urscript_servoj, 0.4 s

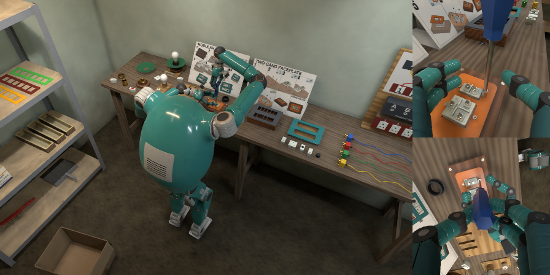R joints 111 35 -66 88 101 -97 -90, 454 27 1040, -2 5 -100, -98 18 3, 12, tips 0 -15 145, 12 17 146, -12 11 146. L joints 28 35 -16 120 73 -51 59, 456 37 915, 38 -87 -33, -92 -40 -1, 50, tips 0 34 145, 12 -33 147, -12 -33 146. Torso joints 450. Base. Camera -874 -666 2171, 59 34 -73, 50 -87 0
servoj([1.9420, 0.6097, -1.1509, 1.5414, 1.7582, -1.6899, -1.5787]) # right
rq_move(231) # right
set_thumb([0.000, -0.015, 0.145]) # right
set_index([0.012, 0.017, 0.146]) # right
set_middle([-0.012, 0.011, 0.146]) # right
servoj([0.4944, 0.6154, -0.2818, 2.0981, 1.2717, -0.8934, 1.0302]) # left
rq_move(154) # left
set_thumb([0.000, 0.034, 0.145]) # left
set_index([0.012, -0.033, 0.147]) # left
set_middle([-0.012, -0.033, 0.146]) # left
set_torso([0.450])
set_base([0.000, 0.000, 0.0000])

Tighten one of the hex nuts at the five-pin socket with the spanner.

servoj([1.9707, 0.6356, -1.1912, 1.5650, 1.7767, -1.6443, -1.1374]) # right
rq_move(255) # right
set_thumb([0.000, 0.002, 0.137]) # right
set_index([0.012, -0.001, 0.138]) # right
set_middle([-0.012, 0.001, 0.141]) # right
servoj([0.4982, 0.6170, -0.2793, 2.1026, 1.2700, -0.8954, 1.0354]) # left
set_index([0.012, -0.033, 0.146]) # left
set_torso([0.449])
